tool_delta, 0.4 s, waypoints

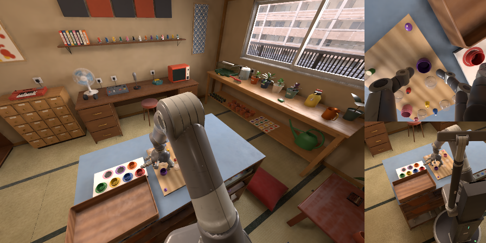R -132 766 500, -3 100 1, -98 -3 19, 54, tips 0 -39 176, 30 125 157, 0 37 178, -30 124 157. Base. Camera 855, 0 61 79, 100 0 0

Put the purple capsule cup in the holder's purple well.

R499496536500500500501t500499500i500499500m500500500r500500500
